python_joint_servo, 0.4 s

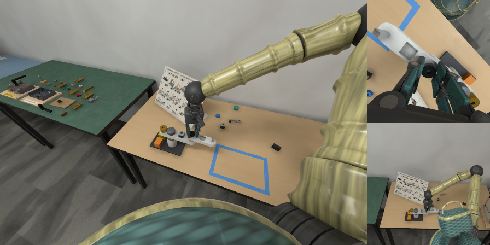R joints 134 44 40 131 -76 -59 -99, 556 -190 171, 1 1 -100, 20 98 1, 26. Torso joints 645. Base. Head -16 45. Camera 128 -23 696, 68 -19 -71, -27 -96 0
arm.servo_j([2.332, 0.774, 0.693, 2.283, -1.333, -1.026, -1.727])
arm.gripper.move(0.026)
torso.move(0.645)
base.move(0.000, 0.000, 0.000)
head.move(-0.278, 0.786)

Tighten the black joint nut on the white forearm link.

arm.servo_j([2.351, 0.753, 0.666, 2.282, -1.318, -1.001, -1.379])
arm.gripper.move(0.019)
head.move(-0.276, 0.786)
